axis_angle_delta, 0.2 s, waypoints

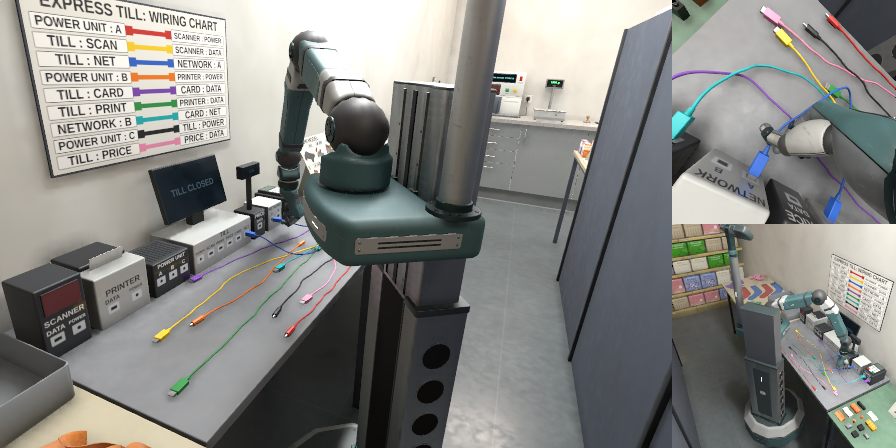R 129 -549 842, 42 -43 -80, -56 57 -60, 0, tips 53 55 112, 20 45 120, 5 37 70. Base. Camera 291 746 1343, -24 -90 -36, -97 24 5

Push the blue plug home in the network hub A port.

position: 0.1 -0.2 0.0; thumb: 0.0 0.0 0.0; index: 0.0 0.0 0.0; middle: 0.0 0.1 0.0
base: 0.0 0.0 0.0
